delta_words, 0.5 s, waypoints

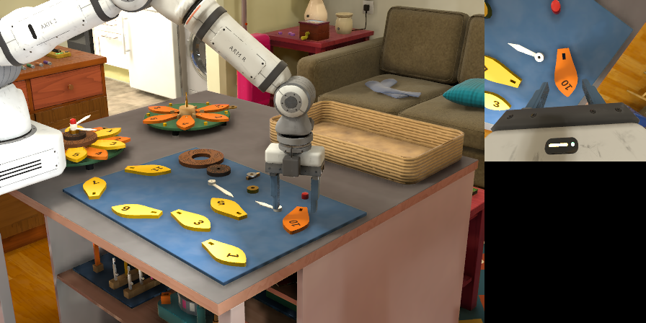R 93 572 1233, 0 100 -1, 96 -1 -27, 67. Base. Camera 625, -1 36 93, 100 2 0

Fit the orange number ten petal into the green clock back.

R right 2 down 29 away 3 tipaway 0 B500500500
